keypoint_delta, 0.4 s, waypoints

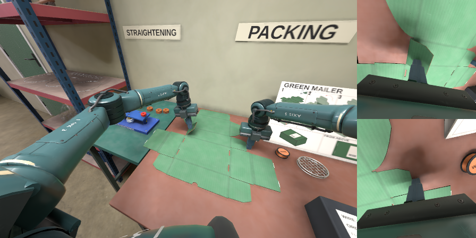R 338 439 386, 8 100 -3, 93 -9 -36, 0. L 62 402 493, 26 96 -11, 89 -28 -35, 0. Base. Camera 452, 0 58 81, 100 0 0

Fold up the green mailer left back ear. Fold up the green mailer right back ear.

R499501500494500503503500499 L544526483456512517454504518 B500500500
